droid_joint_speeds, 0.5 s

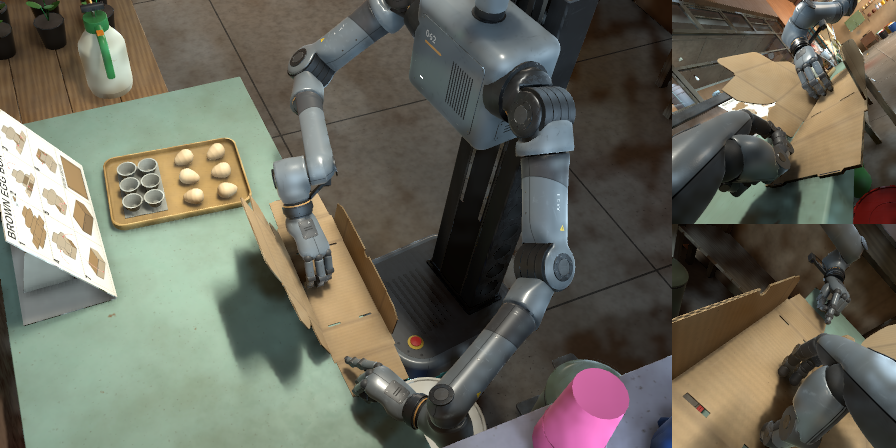R joints 41 27 -59 99 60 -58 -24, 484 88 799, 6 0 -100, 3 100 0, 57, tips 17 10 124, 27 84 124, 6 84 125, -16 84 121. L joints 16 45 4 59 112 -85 -94, 529 386 784, 21 -49 -84, -32 78 -54, 0, tips 36 -77 95, 29 -106 123, 6 -40 65, -13 -38 60. Torso joints 644. Base. Camera 962 914 2080, -35 -54 -76, -87 49 4

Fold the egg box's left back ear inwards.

[0.00, 0.00, 0.00, 0.00, -0.01, 0.00, 0.01, 0.37, 0.000, 0.000, 0.000, 0.000, -0.001, 0.002, 0.000, 0.000, 0.000, 0.000, 0.000, 0.000, 0.14, -0.17, -0.12, -0.03, -0.10, 0.14, 0.02, 1.00, 0.000, 0.000, 0.000, 0.000, 0.000, 0.000, 0.000, 0.000, 0.000, 0.000, 0.000, 0.000, 0.000, 0.000, 0.000, -0.002]
